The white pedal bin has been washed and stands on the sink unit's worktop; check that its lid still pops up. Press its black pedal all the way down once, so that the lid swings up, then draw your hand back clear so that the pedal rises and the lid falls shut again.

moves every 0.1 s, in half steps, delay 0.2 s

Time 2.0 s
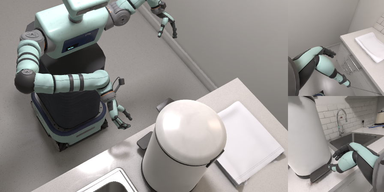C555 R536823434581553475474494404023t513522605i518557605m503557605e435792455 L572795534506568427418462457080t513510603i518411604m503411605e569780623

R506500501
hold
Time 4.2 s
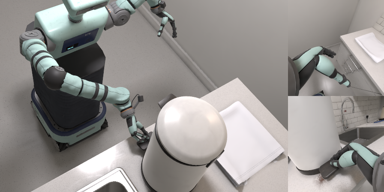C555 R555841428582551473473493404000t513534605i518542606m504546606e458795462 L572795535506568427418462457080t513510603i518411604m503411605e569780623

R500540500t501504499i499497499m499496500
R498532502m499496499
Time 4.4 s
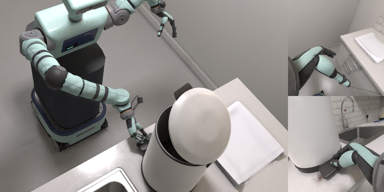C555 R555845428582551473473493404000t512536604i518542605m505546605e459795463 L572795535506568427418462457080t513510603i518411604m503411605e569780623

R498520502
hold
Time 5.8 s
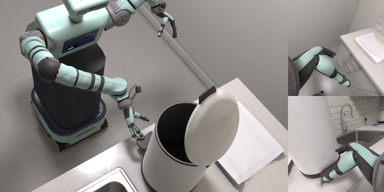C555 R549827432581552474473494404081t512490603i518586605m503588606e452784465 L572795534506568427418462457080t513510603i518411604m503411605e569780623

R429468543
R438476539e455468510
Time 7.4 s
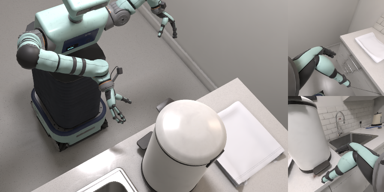C555 R530818445581553474473494404081t512490603i518586605m503590606e434771468 L572795534506568427418462457080t513510603i518411604m503411605e569780623

hold
hold
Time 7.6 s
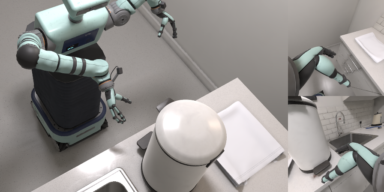C555 R530818445581553474473494404081t512490603i518586605m503590606e434771468 L572795534506568427418462457080t513510603i518411604m503411605e569780623

done
